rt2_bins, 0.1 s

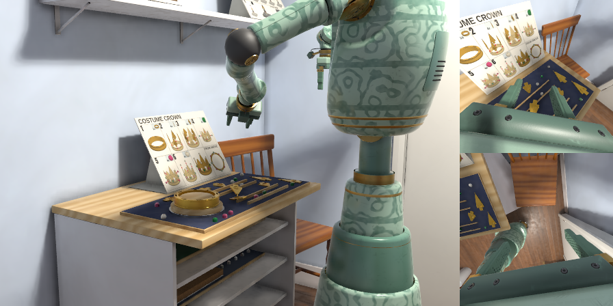R 352 -448 372, 0 0 -100, 0 -100 0, 110. L 450 97 258, 58 -56 -60, -77 -63 -15, 56. Base. Camera -443 1532 438, 54 -83 -17, -84 -54 0

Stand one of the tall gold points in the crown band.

0 128 128 128 128 128 128 0 128 129 120 128 128 128 125 128 128 128
